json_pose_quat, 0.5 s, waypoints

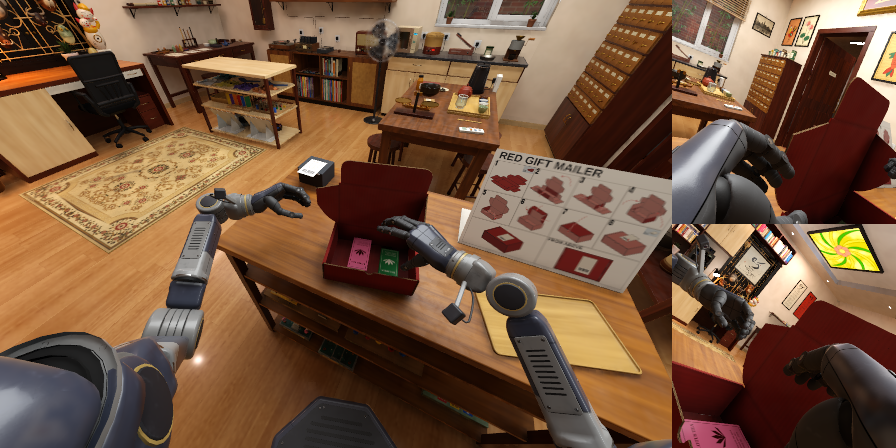R 473 -79 963, 45 51 -73, 47 56 68, 96, tips 15 -11 123, 21 104 125, 4 104 126, -12 105 122, -27 100 105. L 566 172 978, -18 -92 -34, -87 31 -39, 30, tips 15 -25 124, 21 -69 125, 4 -69 125, -12 -70 122, -27 -72 109. Base. Camera 114 12 1393, 69 10 -71, 14 -99 0
{"right": {"position": [0.473, -0.079, 0.963], "rotation": [0.136, 0.320, 0.874, 0.339], "gripper": 0.096, "thumb": [0.015, -0.011, 0.123], "index": [0.021, 0.104, 0.125], "middle": [0.004, 0.104, 0.126], "ring": [-0.012, 0.105, 0.122], "little": [-0.027, 0.100, 0.105]}, "left": {"position": [0.566, 0.172, 0.978], "rotation": [0.355, 0.375, -0.729, 0.450], "gripper": 0.030, "thumb": [0.015, -0.025, 0.124], "index": [0.021, -0.069, 0.125], "middle": [0.004, -0.069, 0.125], "ring": [-0.012, -0.070, 0.122], "little": [-0.027, -0.072, 0.109]}, "base": [0.000, 0.000, 0.000]}

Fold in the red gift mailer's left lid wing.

{"right": {"position": [0.530, -0.056, 0.893], "rotation": [0.187, 0.450, 0.808, 0.330], "thumb": [0.015, -0.011, 0.124], "middle": [0.004, 0.105, 0.126], "ring": [-0.013, 0.104, 0.122], "little": [-0.028, 0.103, 0.103]}, "left": {"position": [0.643, 0.151, 0.969], "rotation": [0.424, 0.403, -0.665, 0.464], "gripper": 0.029, "middle": [0.004, -0.070, 0.126]}}
